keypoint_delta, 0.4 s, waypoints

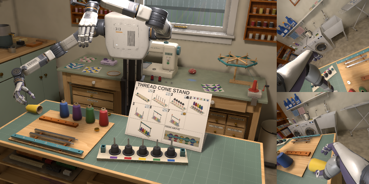R -667 759 1576, 74 60 -30, -38 0 -92, 62, tips 15 8 124, 24 85 125, 7 85 125, -10 40 66, -21 39 60. L -244 321 1317, 0 100 0, 19 0 98, 96, tips 15 12 123, 21 -106 124, 4 -106 125, -13 -107 122, -28 -104 102. Base. Camera 840, 1 40 92, 100 -2 0

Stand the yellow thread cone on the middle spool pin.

R500514500502501504499501496t500500500i500500500m500500500r500500500l500500500 L500500500 B500500500
